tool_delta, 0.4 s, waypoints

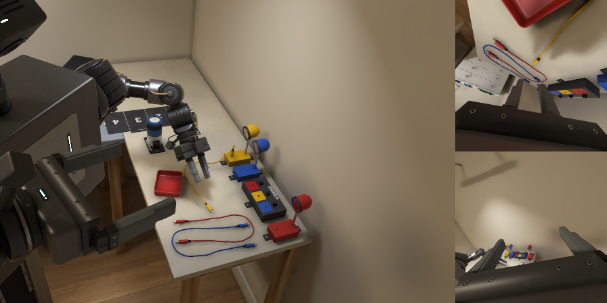R -68 344 352, 76 7 65, 65 -1 -76, 110. L 26 915 971, 42 71 -57, 70 14 70, 33. Base. Camera 1022, 8 63 77, 99 -12 0

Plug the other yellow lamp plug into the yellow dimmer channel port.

R500500500 L514507547506500529500 B500500500
